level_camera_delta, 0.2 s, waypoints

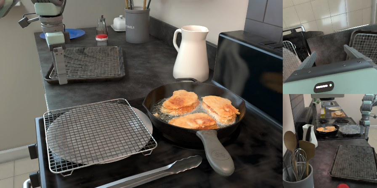R -272 341 826, 0 100 2, -39 -1 92, 110. Base. Camera 431, 0 45 89, 100 1 0

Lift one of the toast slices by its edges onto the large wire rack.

R560470470509478497500 B500500500
